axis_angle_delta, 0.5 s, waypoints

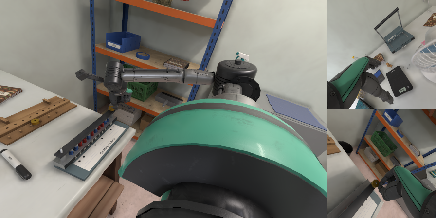R 403 -547 836, -1 -2 -100, 32 -95 2, 0, tips 15 45 119, 17 51 121, 7 45 62, -10 43 56, -22 42 51. L 513 241 1134, 1 0 -100, -100 0 -1, 96, tips 15 12 123, 21 -106 124, 4 -106 125, -13 -107 122, -28 -104 102. Base. Head -72 30. Camera 128 -87 1223, 15 -82 -55, -93 -31 22

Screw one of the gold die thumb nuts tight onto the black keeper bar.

right position: 0.6 0.4 0.2; rotation: 0.01 -0.04 -1.00 10.2; thumb: 0.1 0.3 0.0; index: 0.1 -0.4 -0.1; middle: 0.0 -0.1 0.8; ring: 0.0 -0.3 0.7; little: 0.1 -0.2 0.6
left position: 0.2 0.1 -0.2; rotation: -0.54 0.84 0.02 0.1
base: 0.1 0.0 0.1
